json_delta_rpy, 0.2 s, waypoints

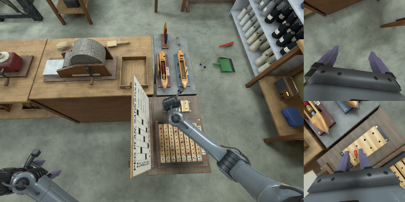R 497 -206 70, 33 -25 -91, -61 -79 0, 29. L 267 504 124, 10 -5 -99, -63 -78 -3, 94. Base. Head -12 68. Camera 216 -12 888, 37 -8 -93, -21 -98 0

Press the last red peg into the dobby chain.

{"right": {"position": {"x": 0.3, "y": -1.9, "z": 0.7}, "rotation": {"roll": 5.7, "pitch": 7.5, "yaw": 0.4}}, "left": {"position": {"x": -0.1, "y": 0.1, "z": 0.1}}, "base": {"forward": 0.0, "left": 0.1, "turn_left": 0.0}}
